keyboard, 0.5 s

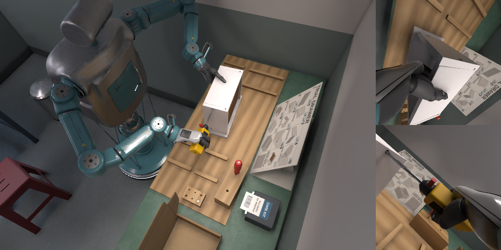R -30 982 486, 51 85 -14, 80 -53 -30, 0, tips 20 42 120, 23 50 114, 5 37 100. L 68 944 794, 67 -11 -74, -8 -99 8, 10, tips 15 -31 127, 22 -56 125, 5 -56 124. Base. Camera 1172, -9 85 52, 99 11 0

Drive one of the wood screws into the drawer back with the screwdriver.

R> d1 w2 L> a1 s1 x10
